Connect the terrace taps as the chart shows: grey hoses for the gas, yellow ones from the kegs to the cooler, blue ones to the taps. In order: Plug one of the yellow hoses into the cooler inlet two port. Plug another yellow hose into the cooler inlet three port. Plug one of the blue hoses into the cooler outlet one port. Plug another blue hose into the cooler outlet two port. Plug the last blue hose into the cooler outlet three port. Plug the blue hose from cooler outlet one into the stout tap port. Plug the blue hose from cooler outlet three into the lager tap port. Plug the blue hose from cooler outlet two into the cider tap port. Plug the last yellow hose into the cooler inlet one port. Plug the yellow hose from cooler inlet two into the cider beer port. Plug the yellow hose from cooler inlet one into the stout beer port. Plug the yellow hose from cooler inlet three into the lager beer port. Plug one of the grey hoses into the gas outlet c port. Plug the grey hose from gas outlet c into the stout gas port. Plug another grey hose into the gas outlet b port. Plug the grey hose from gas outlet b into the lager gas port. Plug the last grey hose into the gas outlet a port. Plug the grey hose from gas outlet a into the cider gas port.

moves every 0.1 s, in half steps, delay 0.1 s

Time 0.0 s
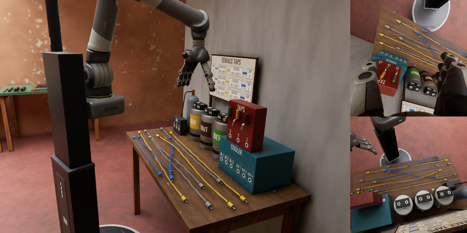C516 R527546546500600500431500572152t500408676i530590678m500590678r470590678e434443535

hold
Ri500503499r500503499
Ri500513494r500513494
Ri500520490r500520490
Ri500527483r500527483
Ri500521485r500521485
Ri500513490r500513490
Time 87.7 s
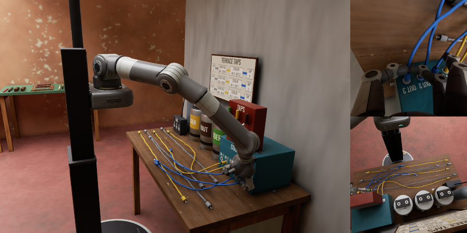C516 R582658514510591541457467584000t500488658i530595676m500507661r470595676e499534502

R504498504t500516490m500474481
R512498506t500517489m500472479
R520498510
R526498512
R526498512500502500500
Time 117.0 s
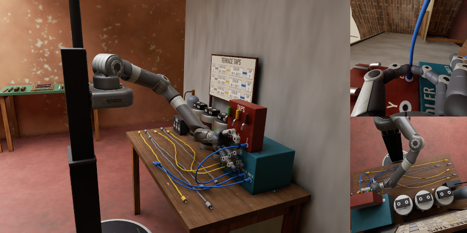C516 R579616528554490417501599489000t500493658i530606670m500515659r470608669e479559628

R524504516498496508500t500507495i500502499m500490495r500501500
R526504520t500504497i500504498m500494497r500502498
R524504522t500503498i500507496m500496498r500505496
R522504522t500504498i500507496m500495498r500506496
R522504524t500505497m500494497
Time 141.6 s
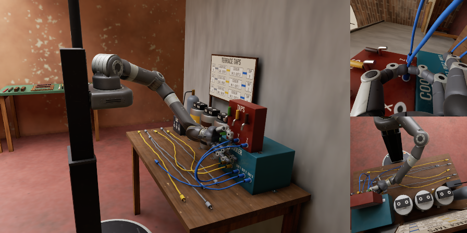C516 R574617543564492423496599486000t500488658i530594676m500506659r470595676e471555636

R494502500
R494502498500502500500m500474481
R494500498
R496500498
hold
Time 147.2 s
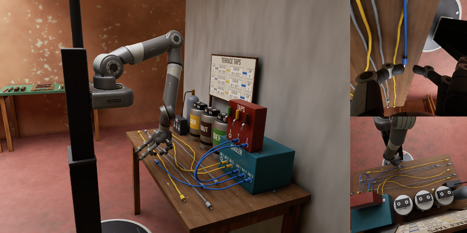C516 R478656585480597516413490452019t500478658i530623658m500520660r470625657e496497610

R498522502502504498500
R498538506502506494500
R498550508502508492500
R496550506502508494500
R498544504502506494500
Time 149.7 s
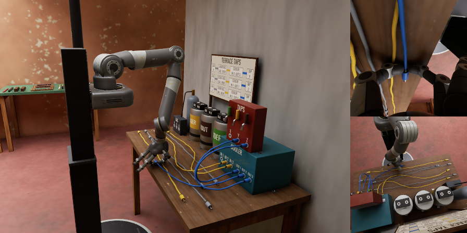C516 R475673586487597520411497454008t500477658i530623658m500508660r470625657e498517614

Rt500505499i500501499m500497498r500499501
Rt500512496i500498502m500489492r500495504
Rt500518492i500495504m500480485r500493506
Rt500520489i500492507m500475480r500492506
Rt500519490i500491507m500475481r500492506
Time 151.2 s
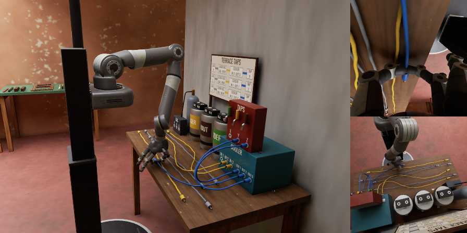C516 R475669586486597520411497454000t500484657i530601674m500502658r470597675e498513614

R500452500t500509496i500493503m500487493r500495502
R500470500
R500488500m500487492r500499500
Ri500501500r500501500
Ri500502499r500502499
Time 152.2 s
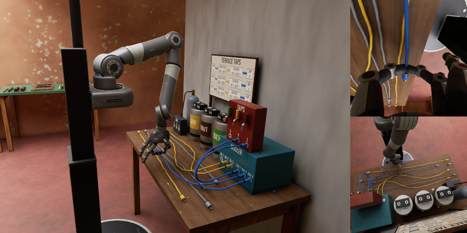C516 R477655587486597519411496454000t500483658i530594676m500502660r470594676e495498612

R562430511488512494500t500510495m500486491
R562440497476522488500t500512494m500483489
R552458489470526486500t500514492m500481486
R536476488474524488500t500515491m500478484
R528488488478520490500t500517490m500476482
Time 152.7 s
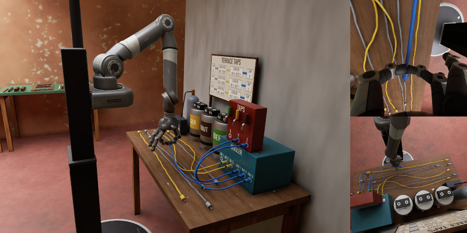C516 R493640587497600504405498470000t500484658i530594676m500502660r470594676e484477610

R524490488480518490500t500516490m500477483
R524488488480518488500t500517490m500476482
R522490488480518490500t500518488m500474479
R522490488480518490500
R526490486480518490500t500517489m500476481
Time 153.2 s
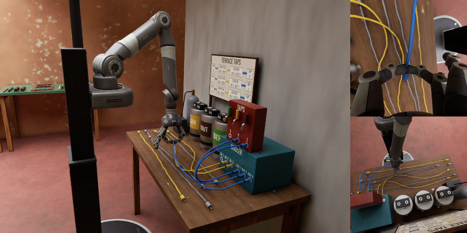C516 R499637583506599485401504488000t500484658i530594676m500502659r470594676e480473611

R524490488480516490500t500513492i500497501m500480486r500497501
R524488488480516490500t500510494m500485490
R522488488480518488500t500510495i500499501m500486491r500499501
R524490486480518488500t500509495i500501500m500487492r500501500
R530488484476520484500m500486491
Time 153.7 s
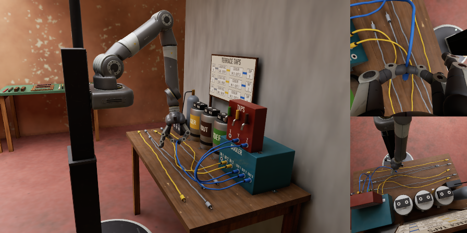C516 R506634579512593466401513503000t500484658i530592677m500503660r470592677e482471607

R540484479470526476500i500501499m500487492r500501499
R548480475468528470500t500510494m500486490
R550480473469528464500t500512493i500502499m500483488r500502499
R550480471469524458500t500513492m500480486
R550482471471518454500t500515491m500478484
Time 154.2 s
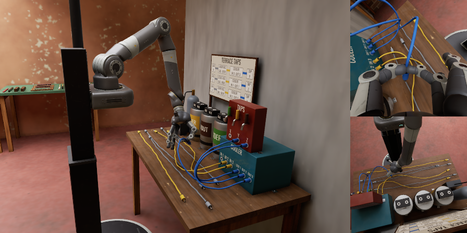C516 R520628571524573436413546520000t500484658i530594676m500503660r470594676e476482623

R548482471473512450500t500517489m500476481
R546484471475508448500t500518488m500474479
R544484473477502448500
R542486473477498448500
R542488475479496446500
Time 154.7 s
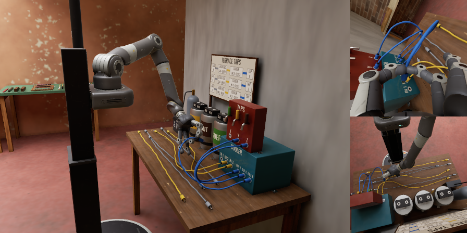C516 R532623563544544422442581513000t500484658i530595676m500502659r470595676e466501639

R542490475479496446500
R540490473479494446500
R540490471481494446500
R548490475483496454500
R560492483486496466500
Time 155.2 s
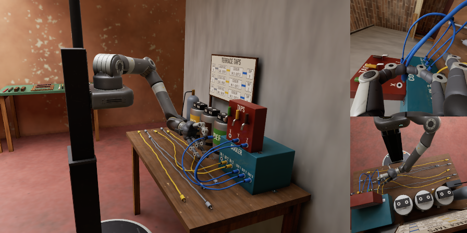C516 R543619556559503419489599495000t500484658i530595676m500502659r470595676e455536648

R564496495492496480500
R550498499496498492500
R532498500498498498500
R514498498
R506498500
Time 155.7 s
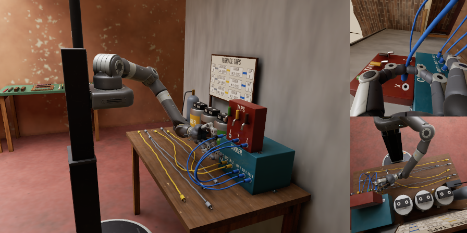C516 R556618554559490420503599490000t500484658i530595676m500502659r470595676e460550644

hold
hold
hold
R504500502498500502500
R508502506496500506500
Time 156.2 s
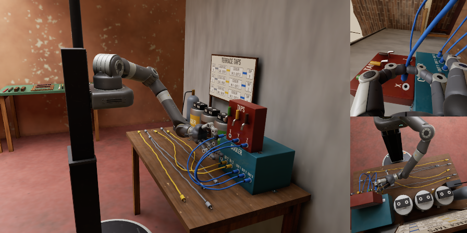C516 R557618555560490420503599490000t500484658i530595676m500502659r470595676e460550644

R512502508494500510500
R514500510492500512500
R512500510492500508500
R508500508494500506500
R510500502
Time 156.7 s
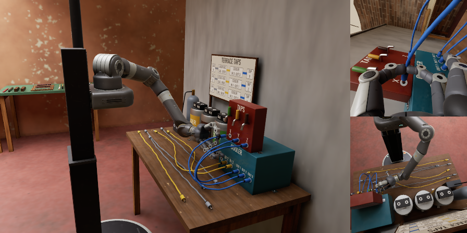C516 R560618557560490421495598483000t500484658i530595676m500502659r470595676e461550643

R514500500
R516502498
R514500500
R514500502500498502500
R514500506500498504500
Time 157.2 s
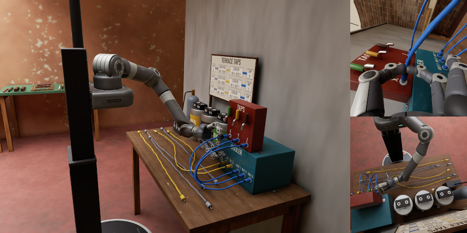C516 R563618557561490421494598483000t500484658i530595676m500502659r470595676e463550642

hold
R506498504
hold
R506500504
hold
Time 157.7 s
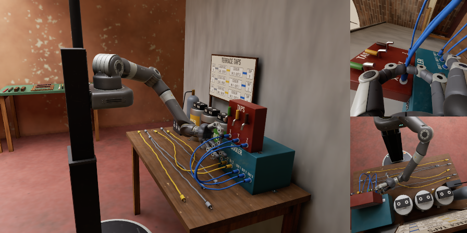C516 R564618558561491421492598483000t500484658i530595676m500502659r470595676e464550642

R514500508
R522500512500500500500
R526500512500500498500
R528500512
R530500516m500474480
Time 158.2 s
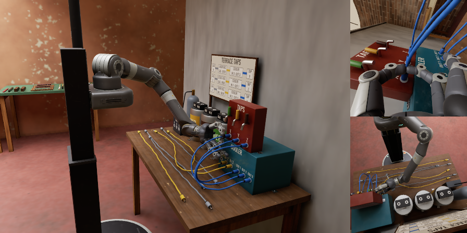C516 R566618559561490421494598483000t500484658i530595676m500502659r470595676e465551641

R528502516
R526502518
hold
R524502518
hold
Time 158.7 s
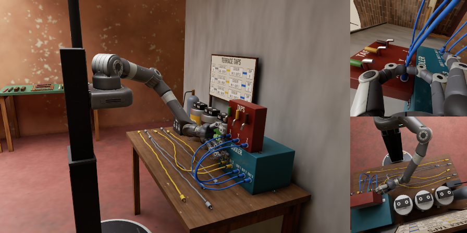C516 R567618559560490421495598483000t500484658i530595676m500503659r470595676e466551640

hold
R516502512
R508500508
R500500504
R494500500t500518488
R494500498
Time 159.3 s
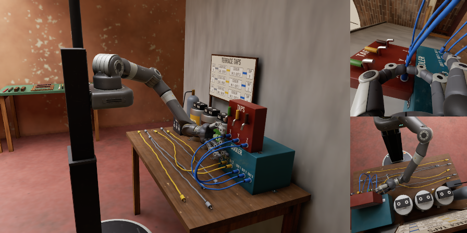C516 R567618559561490422494598483000t500484658i530595676m500502659r470595676e465551641

R496500498500502500500
Rt500516490i500498501m500478484r500498501
Rt500512493i500496502m500483489r500496502
Rt500514491i500498501m500480486r500498501
R496500498t500516489m500477483
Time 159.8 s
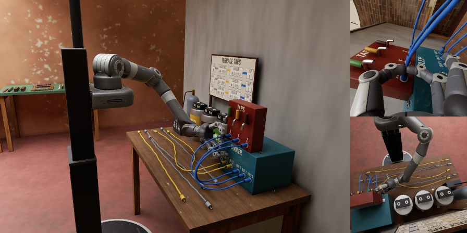C516 R566618559561490421493598483000t500484659i530593677m500502660r470593677e465551641

R494500496t500518488i500502499m500475480r500502499
Rm500474479
Rt500519488
hold
hold
R512500506
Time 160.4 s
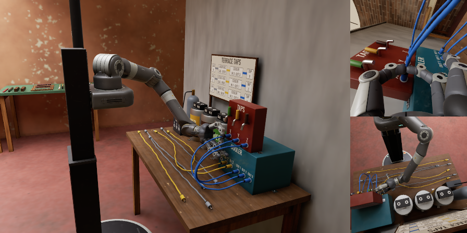C516 R566618559561490421493598483000t500484659i530594677m500502659r470594676e465550641

R528500514
R526500514t500517489m500476482
R524500516t500517489m500475481
R524502516t500518488m500474480
R520500514
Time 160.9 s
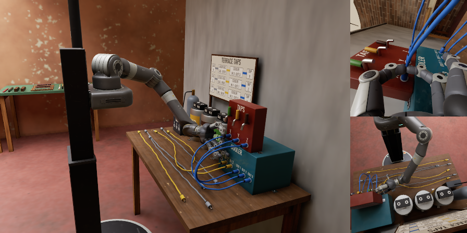C516 R567618559560490420494598483000t500485658i530594677m500503659r470594676e466551640

R510500508
R500500500
R498500500
hold
R502500500
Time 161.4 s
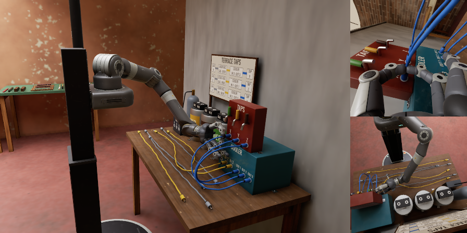C516 R567618559561490421494598483000t500484658i530594677m500503659r470594676e465551641

hold
Ri500501500r500501500
R500500504t500513492i500508496m500483487r500508496
R496500508t500502497i500519489m500502496r500519489
R480502520t500495500i500522486m500515500r500522486
R460506533t500494499i500517489m500516500r500517489
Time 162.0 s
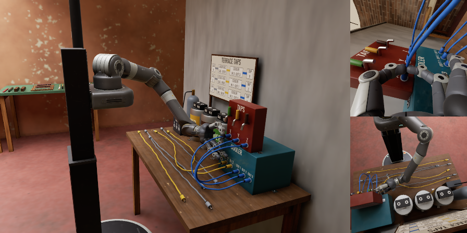C516 R566618560561490421494598483001t500483659i530607670m500507660r470607670e465551641

R427506539t500495499i500512491m500513501r500512491
R404502535t500497500i500508493m500506501r500508494
R392486522504504496500i500506495m500501500r500506495
R398462513508508494500m500499500
R430422507516512492500e470392522
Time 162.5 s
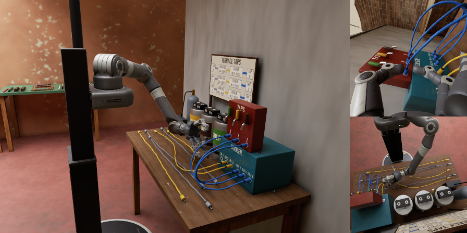C516 R540615569559492420495599486019t500478658i530625656m500520660r470625657e447541650

R462390499522518488500
R480376494524520486500
R482376488526522484500
R476388470530526482500
R471412448534530480500
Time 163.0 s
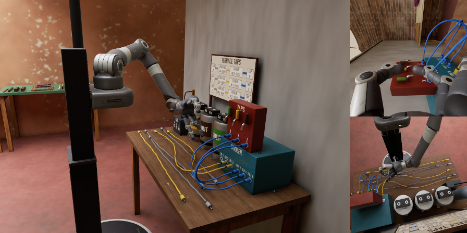C516 R533587567546505412505600508019t500478658i530625656m500520660r470625656e445509650

R469448426538532481500
R469482412538532481500
R475502416538534483500
R485510430540534485500
R497516444542532487500
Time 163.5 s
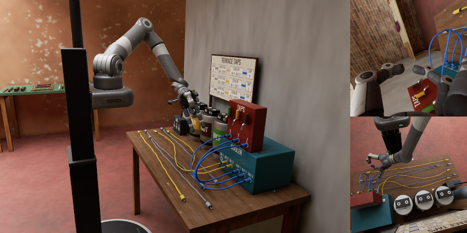C516 R524579547522533408529588538019t500478658i530625656m500520660r470625656e453480636

R505522454544532487500
R507524460544532489500
R507526460544532489500
R503528458544530487500
R499530456544530485500
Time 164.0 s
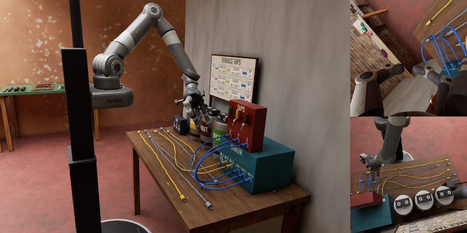C516 R525587535502566425553563557019t500478658i530625656m500520660r470625656e468463613

R491532452542530481500
R485532450540530479500
R477534448538530475500
R471534446536530473500
R473528456530524476500e503478412
